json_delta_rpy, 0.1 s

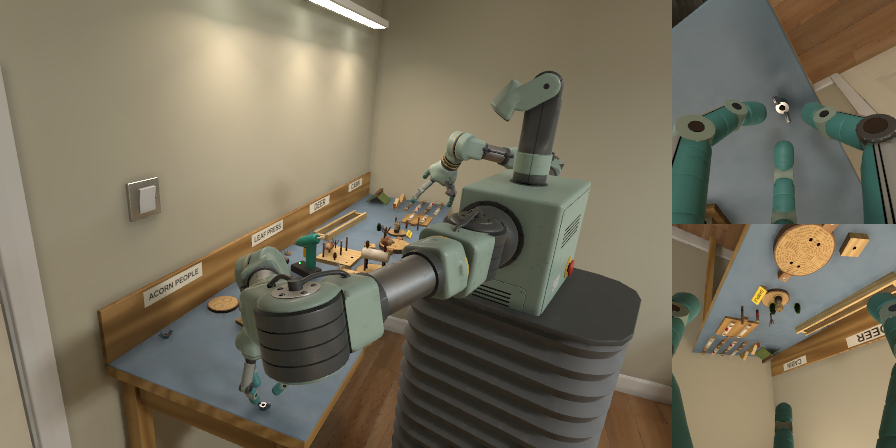R 448 -468 250, 52 -33 -79, 84 38 40, 140, tips 0 -78 147, 67 39 147, -68 39 147. L 314 431 49, 1 0 -100, -28 96 0, 33, tips 0 24 147, 22 -12 147, -21 -12 147. Base. Camera -182 876 597, 58 -75 -31, -78 -62 5

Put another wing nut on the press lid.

{"left": {"position": {"x": 0.1, "y": -1.0, "z": -7.1}, "rotation": {"roll": 0.2, "pitch": 0.3, "yaw": 0.2}, "grip": 0.24}}
